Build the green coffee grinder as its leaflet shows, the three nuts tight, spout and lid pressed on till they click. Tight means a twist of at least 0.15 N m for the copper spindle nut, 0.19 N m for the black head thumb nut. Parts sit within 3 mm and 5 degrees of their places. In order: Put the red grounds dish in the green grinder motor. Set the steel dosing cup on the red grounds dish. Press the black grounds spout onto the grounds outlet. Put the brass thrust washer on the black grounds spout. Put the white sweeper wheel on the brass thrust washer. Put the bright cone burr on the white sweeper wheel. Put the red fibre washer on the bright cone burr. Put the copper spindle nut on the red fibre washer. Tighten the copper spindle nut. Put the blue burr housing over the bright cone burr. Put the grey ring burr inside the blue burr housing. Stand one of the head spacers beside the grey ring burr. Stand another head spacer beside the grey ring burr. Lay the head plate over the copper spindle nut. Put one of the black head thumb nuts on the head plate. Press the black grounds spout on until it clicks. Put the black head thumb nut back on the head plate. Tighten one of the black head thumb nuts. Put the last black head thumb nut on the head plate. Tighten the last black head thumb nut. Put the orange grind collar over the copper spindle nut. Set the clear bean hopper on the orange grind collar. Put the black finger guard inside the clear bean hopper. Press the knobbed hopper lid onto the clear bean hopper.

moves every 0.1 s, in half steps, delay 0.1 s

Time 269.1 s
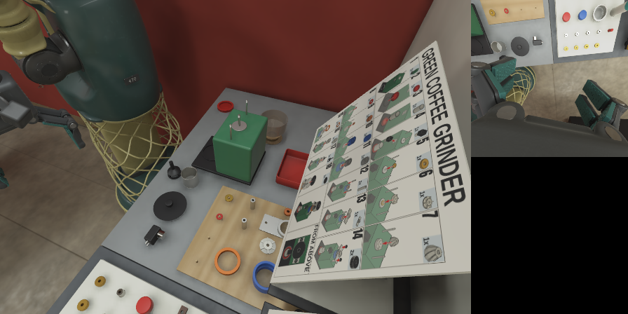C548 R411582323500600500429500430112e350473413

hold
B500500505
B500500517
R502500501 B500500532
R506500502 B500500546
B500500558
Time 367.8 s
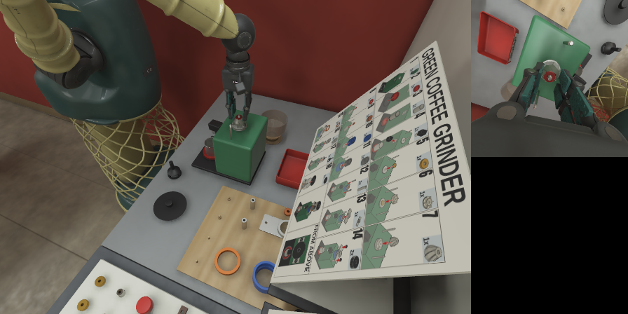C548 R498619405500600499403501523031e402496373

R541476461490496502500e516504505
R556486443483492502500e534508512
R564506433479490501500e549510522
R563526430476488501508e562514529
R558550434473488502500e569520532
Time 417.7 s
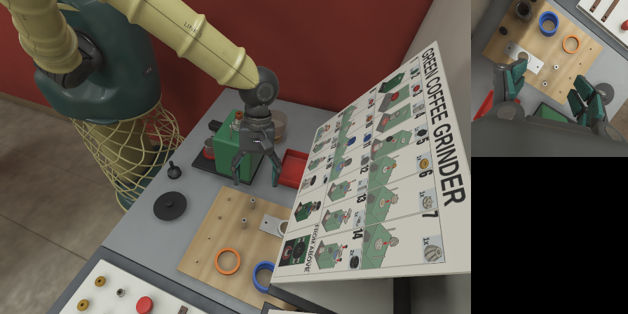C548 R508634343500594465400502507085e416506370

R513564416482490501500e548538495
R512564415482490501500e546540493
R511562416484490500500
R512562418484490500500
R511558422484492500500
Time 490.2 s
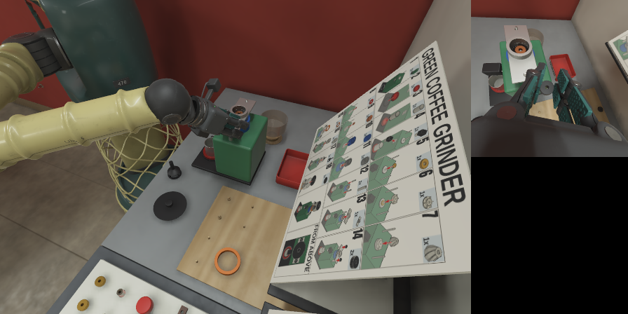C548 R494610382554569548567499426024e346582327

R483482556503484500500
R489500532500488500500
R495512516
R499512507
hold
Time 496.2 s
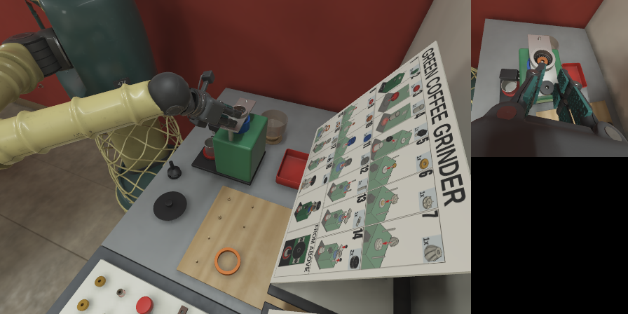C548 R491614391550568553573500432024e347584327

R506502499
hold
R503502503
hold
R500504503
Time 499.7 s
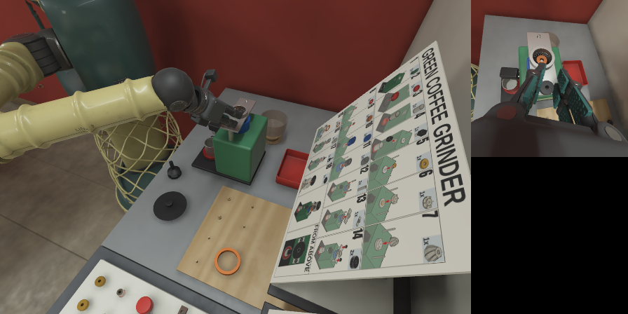C548 R491614390548572551573500432024e349580327

hold
hold
R499500502
hold
hold
R500500500500500500514
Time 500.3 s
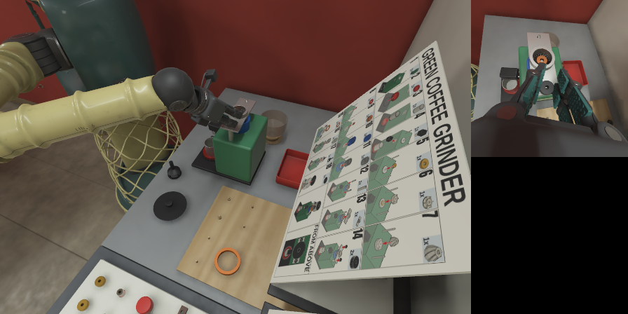C548 R491614391548572551573500432024e349580327

R500500500500500500509
hold
hold
R502496501
R502486501
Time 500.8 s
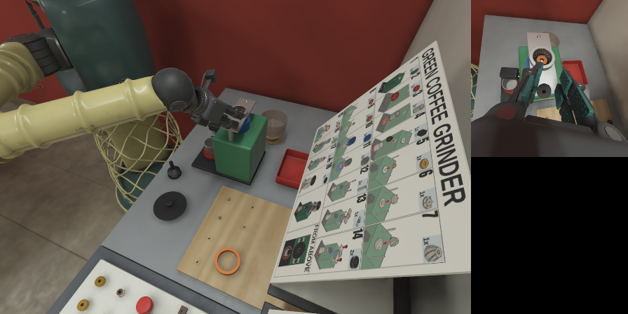C548 R491614390548572551573500432034e349580327

R500476503499500502500
R499482502491500508500
R500494500483500515500
R502502501477500520500e535442520
R502506501474500523500
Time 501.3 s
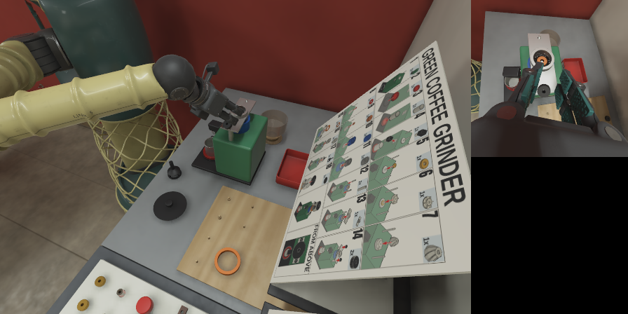C548 R491610391542579545573500432033e353569330

R502506501473500524500
R500504503472500526500
R500506503472500526500e554436538
R499506502472500526500
R500508500473500527500
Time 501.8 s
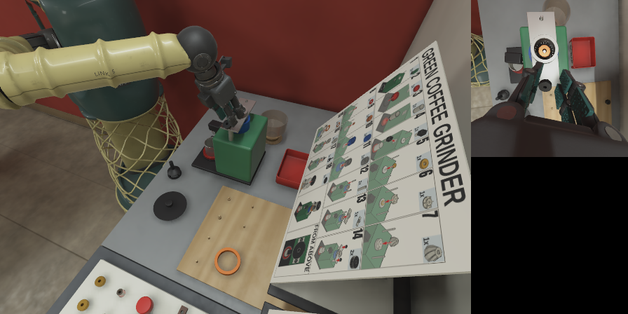C548 R491612391522595523573500432033e367552340

R502504501473500524500e555452544
R500504503477500520500
R500504500482500516500
R500502500487500513500
R502502501491500508500
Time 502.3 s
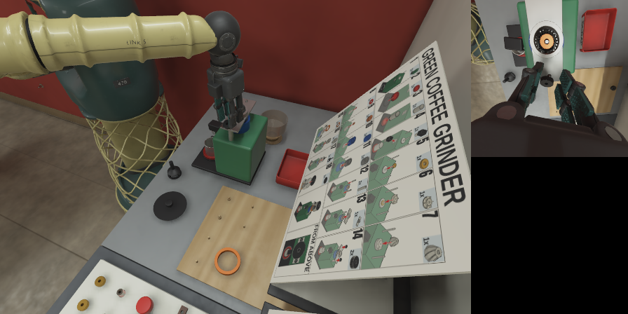C548 R491614390503600503573500432033e378542349

hold
R499500502
hold
hold
hold
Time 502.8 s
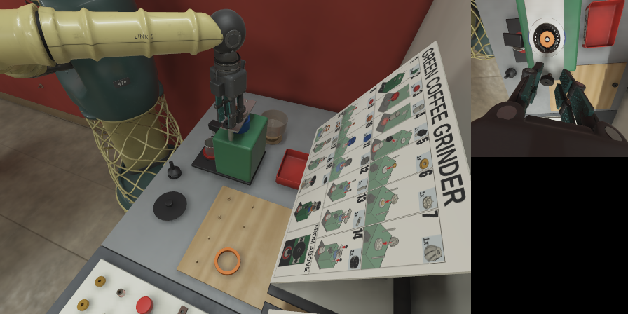C548 R491614391500600500573500432033e379542350

hold
R500500500500484500500
R500500500500464500500e503516493
R500500500500438500500
R500502500500416500500e504534485
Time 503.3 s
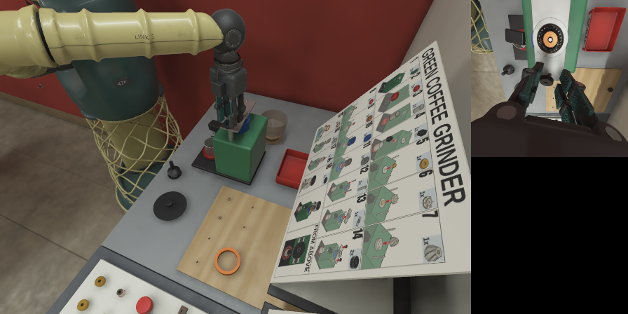C548 R492614391500600500585500447033e379544349

R500500500500408500500e503538484
R500500500500406500500e504538485
R500500500500404500500
R499502502500404500500e506532489
R500500500498406499500e503530490
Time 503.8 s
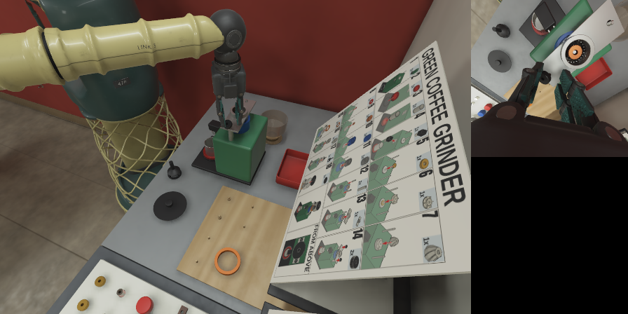C548 R491614391500600500595500532033e380554345

R500500500500404500500e505530491
R500500500500404500500e506530492
R500502503500410500500
R500514500500430500500e503528493
R500520500500454500500e503528493
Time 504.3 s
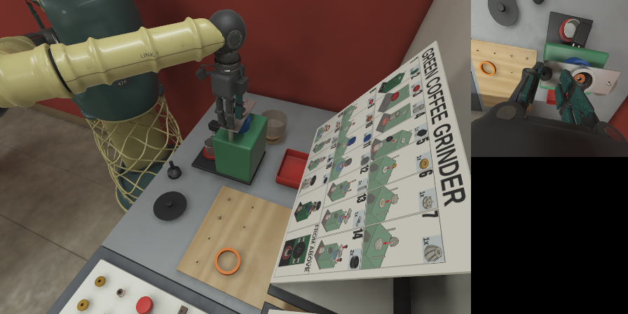C548 R491614391500600500537500593033e381561343

R500518500500478500500
hold
R500504503500500500500
R500504503500500500466
hold
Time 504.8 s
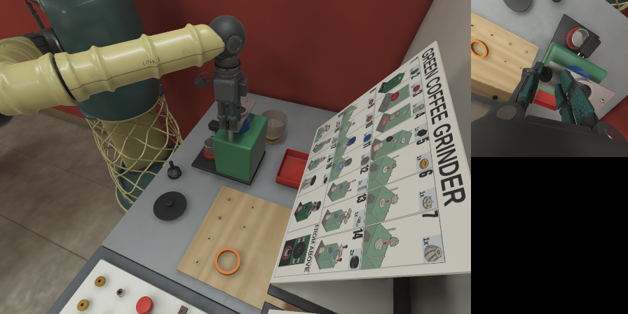C548 R491617390500600500522500598034e381563342

hold
hold
R504510508503508500500
R504510508503544500500e502500501
R505510509503584500500e499488504
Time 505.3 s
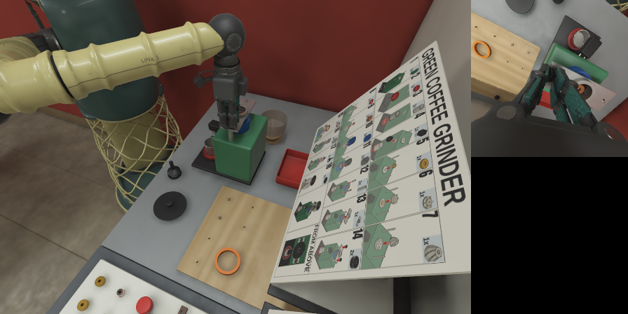C548 R491616389499600499528502596015e381561343

R504510511504604498500e496480505
R505510517503606497500e498480506
R505512519504606495500e496482505
R507512521507608495500e495478506
R505514522507608495500e495478506
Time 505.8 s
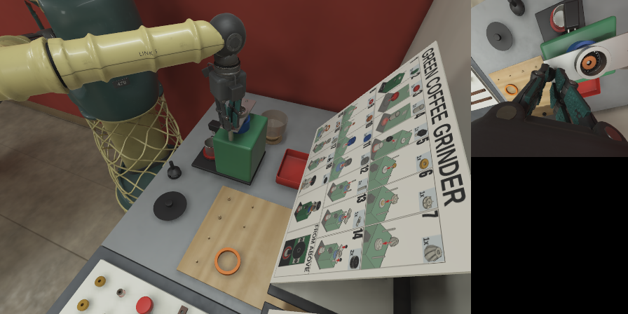C548 R491615388499600497594502534014e380553345

R504514514505608497500e497478507
R503514505504608498500e497474510
R506514505501608498500e500472513
R506516505498606499500e500468516
R506514505500606497500e499464517
